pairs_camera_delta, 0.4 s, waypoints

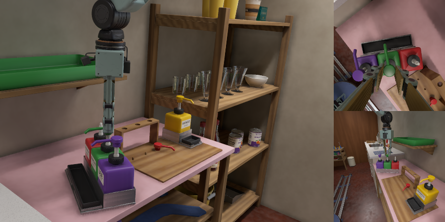R -188 40 1051, -8 95 29, -13 -30 95, 33. Base. Camera 580, 7 -95 -29

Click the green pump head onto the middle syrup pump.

position x=-2 y=+14 z=+5 rotation rx=+0.0 ry=+0.0 rz=-0.1 grip=-33 | base forward=+0 left=+0 turn_left=+0.0
